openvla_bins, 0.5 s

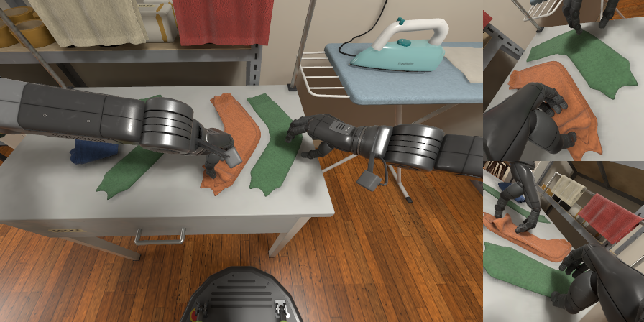R 148 -39 495, -34 26 90, -68 -74 -4, 40, tips 15 19 124, 21 74 126, 4 75 125, -12 75 122, -28 77 109. L -55 13 487, -5 64 77, -48 66 -58, 43, tips 15 -18 124, 21 -76 125, 4 -76 125, -13 -76 122, -28 -78 109. Base. Head 0 46. Camera 1253, 0 -57 -82

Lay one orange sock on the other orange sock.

128 128 128 128 128 128 107 128 128 128 128 128 128 128 128 128 128 128 128 128 128 128 128 130 133 146 136 122 114 128 128 128 128 128 128 128 128 128 128 128 128 128 127 128 128 128 128 128 128
